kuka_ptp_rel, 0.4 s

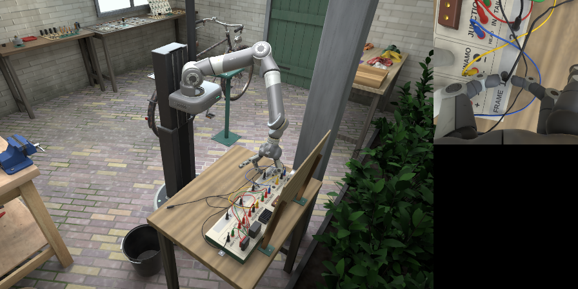R joints -37 68 -53 103 42 42 125, 600 -130 61, 1 -35 -94, -99 -10 2, 19, tips 0 -23 157, 30 124 157, 0 20 160, -30 125 157. Torso joints 889. Base. Camera 973 -1177 1039, -43 68 -59, 84 54 1

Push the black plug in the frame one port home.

PTP_REL {A1 14.03, A2 -6.06, A3 7.89, A4 -3.20, A5 -0.10, A6 8.80, A7 -13.02}
GRIP(19.1)
